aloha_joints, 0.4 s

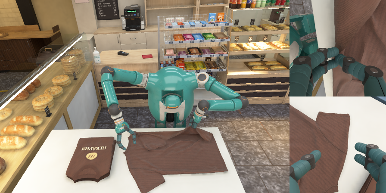R joints -50 140 41 95 144 -28 58, 537 -295 1028, 46 36 -81, 63 -77 2, 59, tips 0 -39 145, 12 38 146, -12 38 147. L joints 62 60 -49 129 -81 91 80, 279 136 950, -24 -20 -95, 97 -2 -24, 0, tips 0 4 141, 12 -6 144, -12 -6 144. Torso joints 486. Base. Camera 1369 -116 1910, -84 -6 -54, -4 100 -5
[1.076, 1.050, -0.856, 2.259, -1.420, 1.593, 1.393, 0.00, 0.000, 0.004, 0.141, 0.012, -0.006, 0.144, -0.012, -0.006, 0.144, -0.880, 2.449, 0.717, 1.650, 2.505, -0.497, 1.004, 0.47, 0.000, -0.039, 0.145, 0.012, 0.038, 0.146, -0.012, 0.038, 0.147, 0.486, 0.000, 0.000, 0.000]

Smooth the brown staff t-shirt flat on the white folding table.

[1.037, 1.070, -0.845, 2.294, -1.397, 1.566, 1.394, 0.00, 0.000, -0.014, 0.131, 0.012, 0.010, 0.136, -0.012, 0.010, 0.136, -0.880, 2.449, 0.716, 1.651, 2.504, -0.497, 1.005, 0.48, 0.000, -0.040, 0.145, 0.012, 0.038, 0.146, -0.012, 0.038, 0.147, 0.486, 0.000, 0.000, 0.000]
